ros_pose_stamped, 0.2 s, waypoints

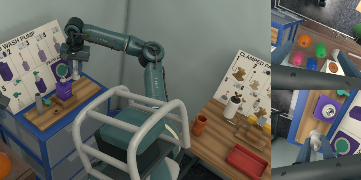R 489 -364 136, 1 1 -100, 90 44 1, 24. L 397 125 327, 0 0 -100, 0 100 0, 110. Base. Camera -113 385 960, 29 -67 -69, -87 -48 11
right_pose: {position: {x: 0.4887, y: -0.3642, z: 0.1364}, orientation: {x: 0.529, y: 0.849, z: 0.006, w: 0.002}}
right_gripper: {position: 0.0241}
left_pose: {position: {x: 0.3973, y: 0.1253, z: 0.3265}, orientation: {x: 0.000, y: -1.000, z: 0.000, w: 0.000}}
left_gripper: {position: 0.1100}
base: {forward: 0.0000, left: 0.0000, turn_left: 0.000}

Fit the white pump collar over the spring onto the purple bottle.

right_pose: {position: {x: 0.4911, y: -0.3402, z: 0.1846}, orientation: {x: 0.196, y: 0.981, z: 0.002, w: 0.005}}
right_gripper: {position: 0.0181}
left_pose: {position: {x: 0.3973, y: 0.1254, z: 0.3266}, orientation: {x: 0.001, y: -1.000, z: 0.000, w: 0.000}}
base: {forward: -0.0002, left: 0.0001, turn_left: 0.000}
